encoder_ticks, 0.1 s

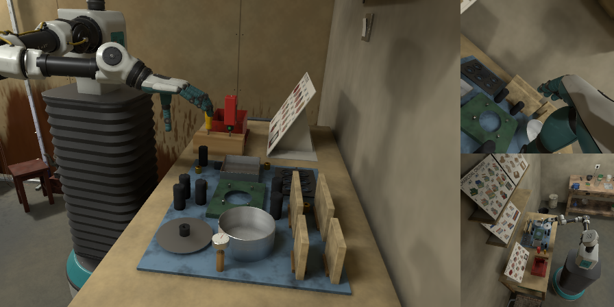R joints -5 86 116 55 -29 29, 523 -410 253, 40 4 -92, 89 23 40, 96, tips 15 -12 123, 21 106 124, 4 106 125, -13 107 122, -28 104 102. Torso joints 348. Base. Camera 822 -1148 505, -23 89 -40, 97 26 3
1993,3023,3373,2671,1716,2378,96,15,-12,123,21,106,124,4,106,125,-13,107,122,-28,104,102,348,0,0,2048

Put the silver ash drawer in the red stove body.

2042,2924,3369,2669,1659,2278,96,15,-12,123,21,106,124,4,106,125,-13,107,122,-28,104,102,347,0,0,2048
